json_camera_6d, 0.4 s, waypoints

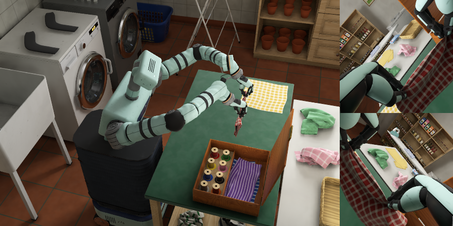R 349 7 1918, 17 72 68, 98 -2 -21, 0, tips 13 34 105, 20 41 105, 3 39 106. L 399 -93 2020, 16 74 65, -87 -20 45, 0, tips 14 -27 104, 17 -39 104, 2 -38 105. Base. Camera 1550, -5 -72 -69
{"right": {"position": [0.349, 0.007, 1.918], "rotation": [0.137, -0.698, 0.703, 0.977, -0.024, -0.213], "gripper": 0.000, "thumb": [0.013, 0.034, 0.105], "index": [0.020, 0.041, 0.105], "middle": [0.003, 0.039, 0.106]}, "left": {"position": [0.399, -0.093, 2.020], "rotation": [-0.464, 0.636, -0.617, -0.872, -0.202, 0.446], "gripper": 0.000, "thumb": [0.014, -0.027, 0.104], "index": [0.017, -0.039, 0.104], "middle": [0.002, -0.038, 0.105]}, "base": [0.000, 0.000, 0.000]}

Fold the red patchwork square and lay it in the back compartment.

{"right": {"position": [0.335, -0.004, 1.893], "rotation": [0.145, -0.693, 0.706, 0.968, -0.047, -0.245], "gripper": 0.000, "thumb": [0.015, 0.056, 0.096], "index": [0.016, 0.027, 0.099], "middle": [0.005, 0.032, 0.102]}, "left": {"position": [0.385, -0.106, 1.993], "rotation": [-0.463, 0.632, -0.622, -0.867, -0.177, 0.466], "gripper": 0.000, "thumb": [0.015, -0.045, 0.098], "index": [0.016, -0.027, 0.098], "middle": [0.004, -0.032, 0.102]}, "base": [0.000, 0.000, 0.000]}
